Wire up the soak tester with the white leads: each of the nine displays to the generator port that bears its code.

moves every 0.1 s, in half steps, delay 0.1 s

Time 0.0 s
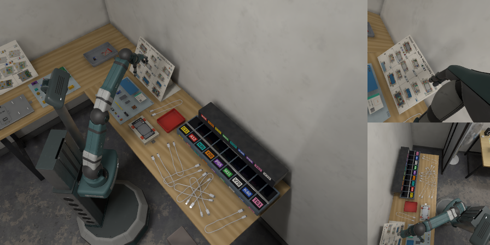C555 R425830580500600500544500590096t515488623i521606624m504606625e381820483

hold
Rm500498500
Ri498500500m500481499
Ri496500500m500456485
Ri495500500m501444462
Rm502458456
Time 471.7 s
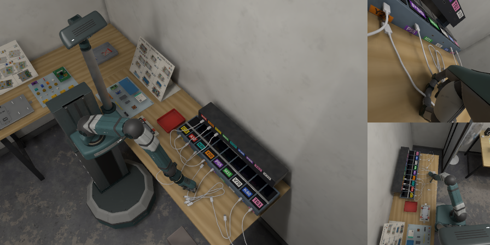C555 R498927420497599487598500478000t518536606i522549607m507543570e434796445

R499494498m500500497
R497484500497496500500m500500497
R496468501493490501500i499494496m500500497
R491458502488486502500t500504498i499496498
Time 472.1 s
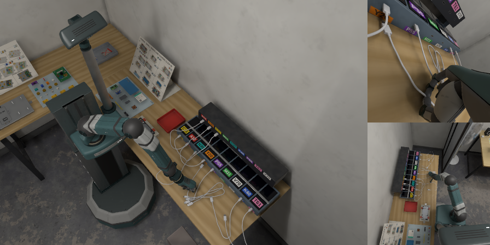C555 R498926420497599486598500479000t518536606i522549607m507543566e433795446

R485456504486482501500t500503499i499497498m500501499
R478462505481478502500
R471470503477474501500
R467476504474472500500m500500501
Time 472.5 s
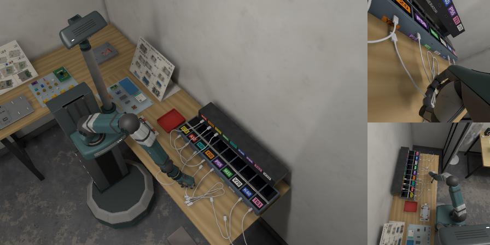C555 R495917420499597475600499492000t518535606i520549607m507544564e429788448

R464476504474472500500i500496498
R468480503477476501500
R476484502482482500500t500504498
R484492500487488500500
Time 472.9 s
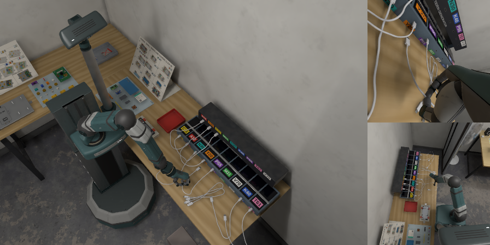C555 R489912420505591458599499511000t518535607i520549607m507544565e426782449

hold
hold
R500500500
hold
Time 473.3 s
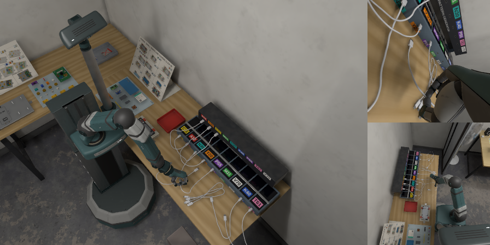C555 R487911420507588454599500516000t518535607i519549607m507544565e425781449

hold
R490502498496498498500
R481504495490496498500
R465508492483492495500
R453514490478488495500
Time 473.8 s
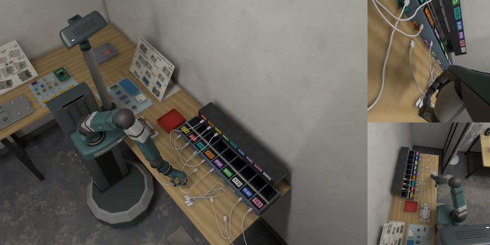C555 R485911420509587451598500517000t518535607i519549607m507544565e425781449

R444518489475488495500
R446520487475490495500
R450524486481494495500
R457528486487498497500
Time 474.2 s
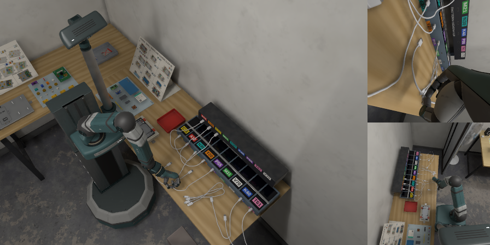C555 R475914417516577439597499525000t518535607i519549607m507544565e426784446

R463532484492502499500
R469532484494504499500
R476532486
R482528491497502500500
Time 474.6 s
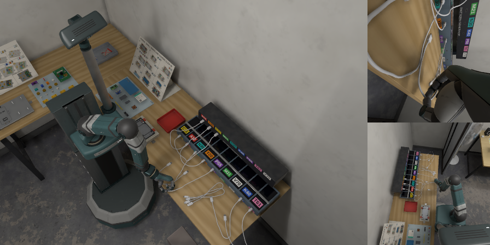C555 R468920414517573433597500525000t518535607i519549608m507544565e428791441

R491522495
R495514497500502500500t501505498i501495497
R496508498t501506497i501494496m500501499
Rt501506497i501493496
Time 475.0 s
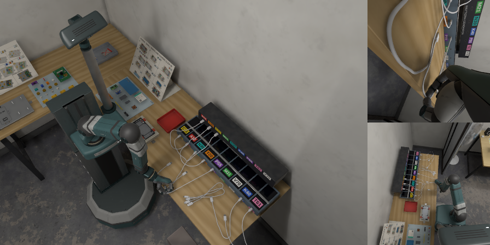C555 R466925413517572432597500524000t517536607i519550608m507544565e430796439

Rt501507497m500501498
Rt501507496i501491495
hold
hold
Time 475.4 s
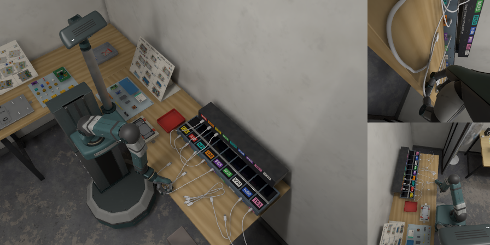C555 R465925413517572432597500524000t518536606i523549608m507545563e430796438

hold
hold
R501494502
R507488505
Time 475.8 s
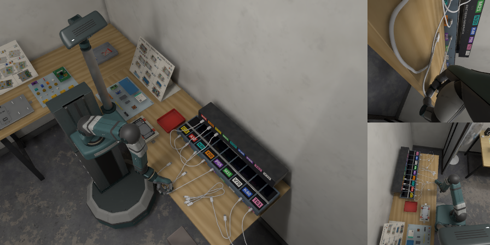C555 R466925413517572432597500524000t517536606i520550608m507545563e430796438

R518476506500498500500
R528462506500496500500
R542448501501496502500t501507497i501493496
R553438495501496502500t501505498i501495497
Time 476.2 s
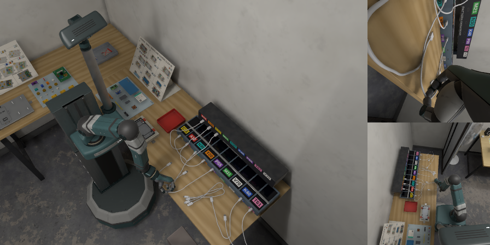C555 R470919414518572433597500526000t517536606i520549608m507545563e429792441

R561432492500496500500t501504498i501496497m500500501
R562432493502496499500
R562438491502496499500t500504498m500499502
R561444486
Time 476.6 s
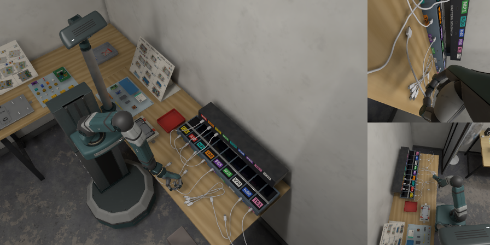C555 R482906412520572434596500528000t518536607i521549608m507545564e424781446

R560448482
R557454482500498500500
R538470487
R515492493i499495497
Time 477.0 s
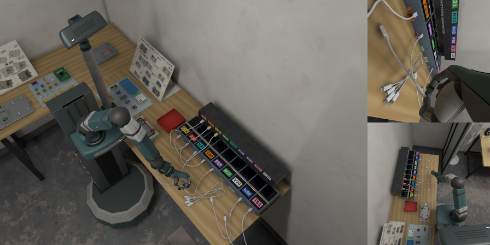C555 R494896408521572434595500530000t518536607i521549608m507544565e420777448

R481522502
R454548510499502498500
R439564514
R439570511500504500500
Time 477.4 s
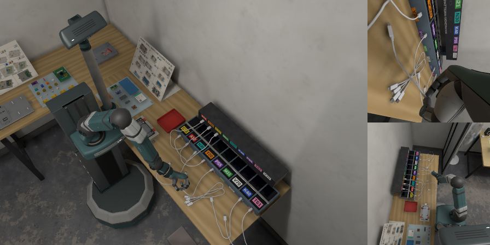C555 R489901409520572434596500529000t517536607i519549608m507544565e422778447

R442574508
R448574506500504500500
R455570505500504500500
R464560504
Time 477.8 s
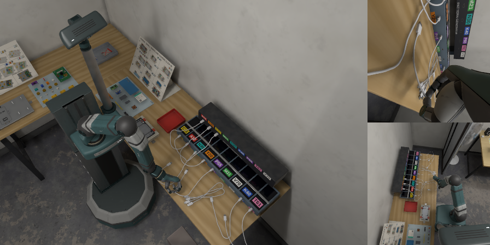C555 R478917411519572433596500527000t517536607i519549608m507544565e427787443

R476542502500502500500
R488526502
R497512500
hold
